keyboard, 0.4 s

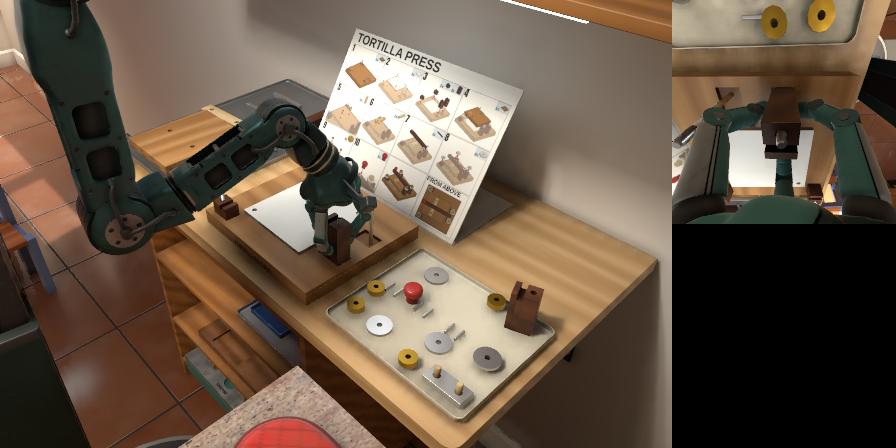R -15 655 808, 2 100 -1, -98 2 -18, 29, tips 0 -25 152, 19 11 151, -18 10 151. Base. Camera 723, -1 61 79, 100 1 0

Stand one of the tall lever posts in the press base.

> d4 f1 l2 x15 thumb 0 1 -1 index 1 0 0
